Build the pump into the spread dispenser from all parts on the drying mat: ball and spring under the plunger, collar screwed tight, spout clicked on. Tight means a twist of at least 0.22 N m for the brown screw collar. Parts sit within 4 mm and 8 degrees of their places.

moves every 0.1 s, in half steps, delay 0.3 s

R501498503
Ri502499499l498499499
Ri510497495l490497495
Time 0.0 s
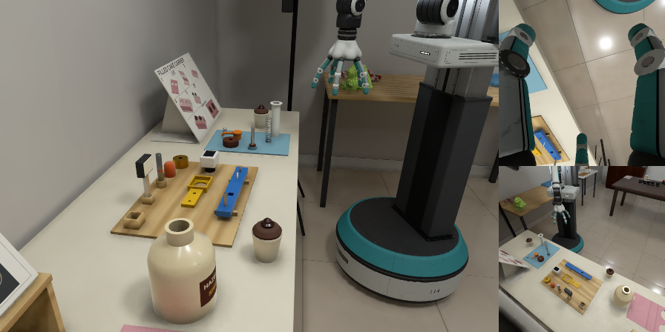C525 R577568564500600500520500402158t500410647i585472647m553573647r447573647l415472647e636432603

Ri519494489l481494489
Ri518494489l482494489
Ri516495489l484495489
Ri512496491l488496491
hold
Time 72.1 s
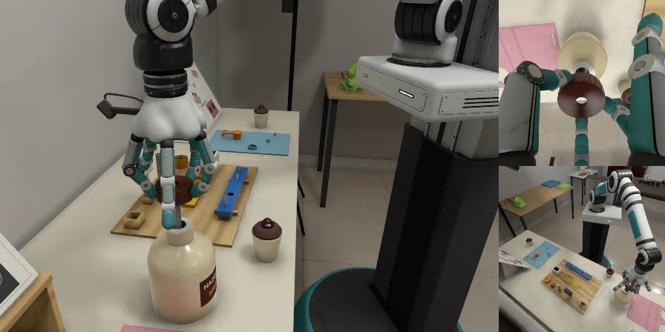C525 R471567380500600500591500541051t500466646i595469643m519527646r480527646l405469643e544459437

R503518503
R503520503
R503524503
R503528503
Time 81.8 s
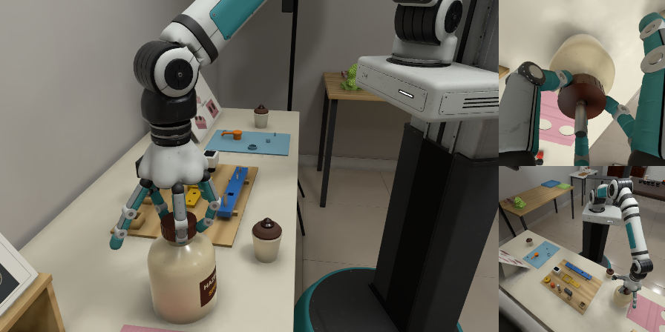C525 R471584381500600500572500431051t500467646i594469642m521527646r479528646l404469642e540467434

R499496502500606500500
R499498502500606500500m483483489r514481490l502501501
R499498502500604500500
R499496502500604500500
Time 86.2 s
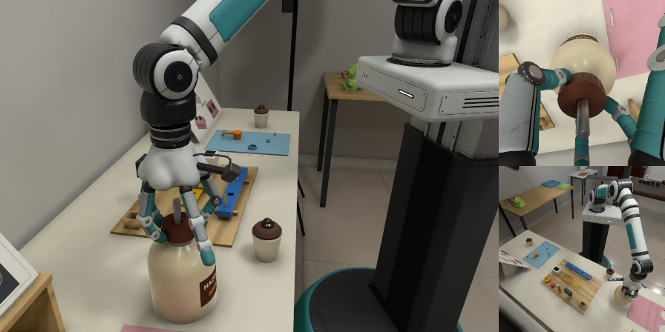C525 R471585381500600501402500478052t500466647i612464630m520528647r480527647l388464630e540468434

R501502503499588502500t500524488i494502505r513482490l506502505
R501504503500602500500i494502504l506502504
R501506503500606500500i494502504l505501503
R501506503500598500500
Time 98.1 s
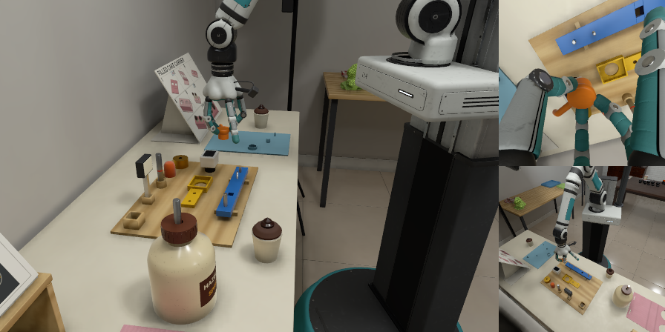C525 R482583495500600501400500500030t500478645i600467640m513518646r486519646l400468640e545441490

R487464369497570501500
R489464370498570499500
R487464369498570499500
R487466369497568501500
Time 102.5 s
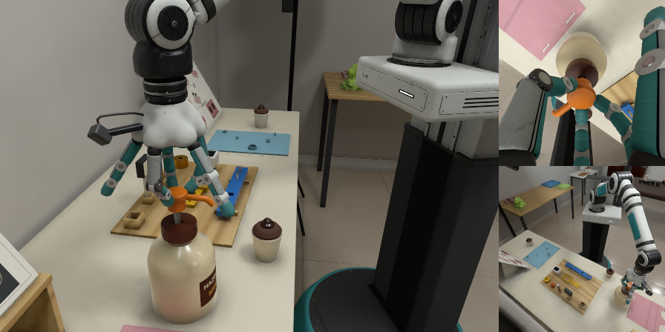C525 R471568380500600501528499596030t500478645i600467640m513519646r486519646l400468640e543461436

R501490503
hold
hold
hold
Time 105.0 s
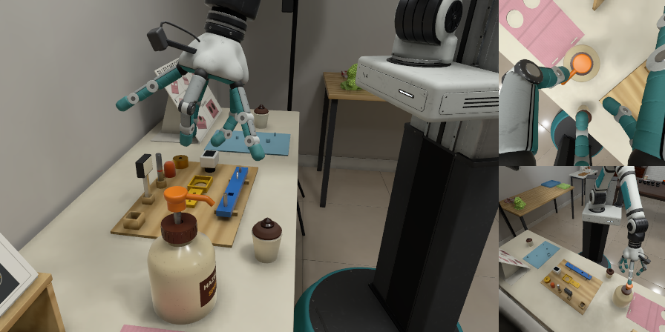C525 R481546388469592476523531592059t500462647i612464630m522531647r478531646l393465635e567431455

hold
Ri504499496l496498497
Ri504499496l497499497
Rl496499497
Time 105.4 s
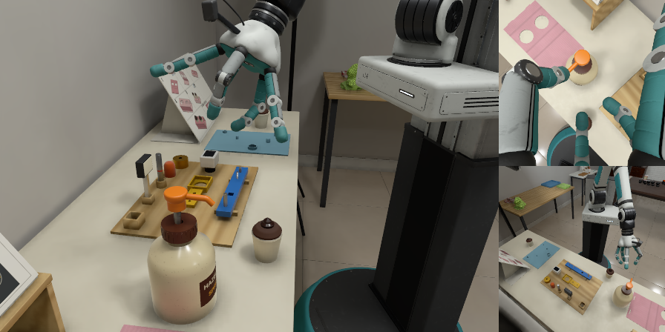C525 R489541394455582465517546587060t500462647i611464631m522531647r478531646l393465634e579424464

Rl496499496
hold
hold
hold
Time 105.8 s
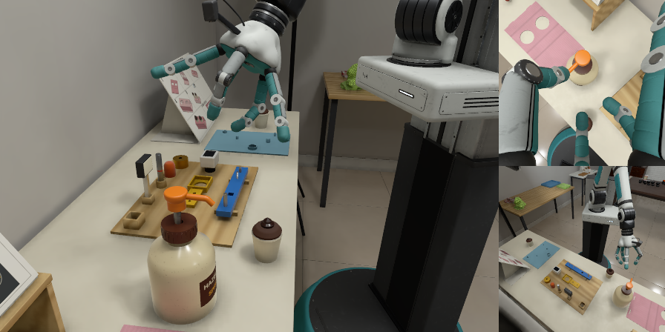C525 R489541394455582465517546587060t500462647i610465632m522531647r478531646l391465632e579424464

hold
hold
hold
hold
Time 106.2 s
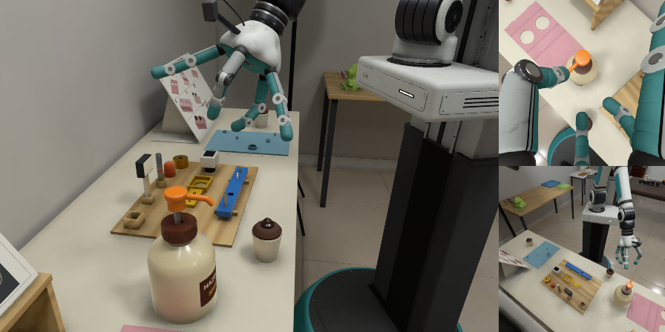C525 R489541394455582465517546587060t500462647i610465632m522531647r478531646l388464629e579424464

hold
hold
hold
hold
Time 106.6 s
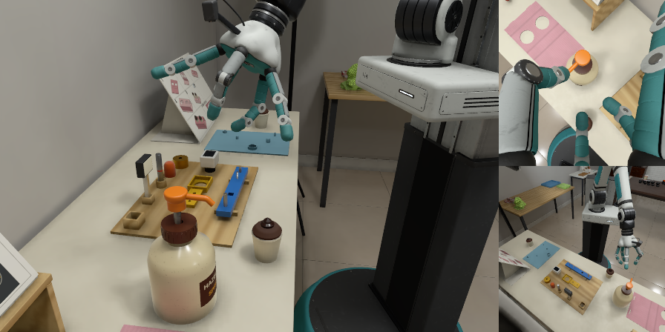C525 R489541394456582465517546587060t500462647i610465632m522531647r478531646l388464629e579424464

hold
hold
hold
hold
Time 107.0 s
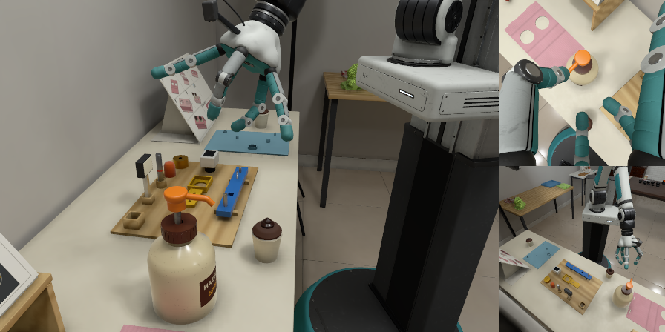C525 R489541394456582465517546587060t500462647i610465632m522531647r478531646l388464629e579424464

done
